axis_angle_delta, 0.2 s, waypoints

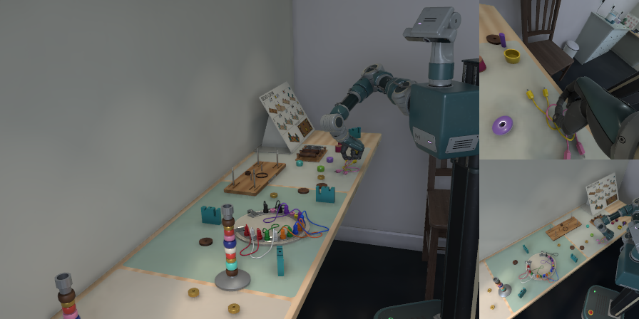R 177 -408 25, 0 -23 -97, -100 6 -1, 0, tips 18 39 106, 19 50 108, 7 44 65, -9 40 58, -21 40 53. Base. Camera 937 1401 699, -15 -94 -32, -98 18 -6

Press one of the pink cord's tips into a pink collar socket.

position: 0.2 0.0 0.9; rotation: 0.05 0.01 1.00 23.2; thumb: 0.1 1.2 -0.7; index: 0.3 -1.2 -0.9; middle: 0.0 0.1 -0.3; ring: 0.0 0.1 -0.2; little: 0.0 0.1 -0.1
base: 0.1 0.0 0.0
